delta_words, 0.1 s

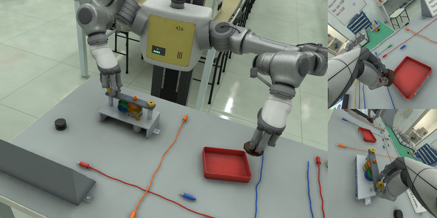R -124 524 768, -1 100 0, 53 1 -85, 28, tips 15 29 134, 26 73 135, 7 73 135, -11 44 71. L 321 519 547, 0 100 0, 36 0 93, 9, tips 16 -36 134, 26 -63 136, 7 -61 136, -11 -46 63. Camera 648, 7 61 79, 99 -11 0

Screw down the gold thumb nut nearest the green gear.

R near 1 ccw 20 close 1t500499500i500500500m500499500r500500499 L right 0 tipaway 0 close 9t500494498i499505499m500502499r500500500
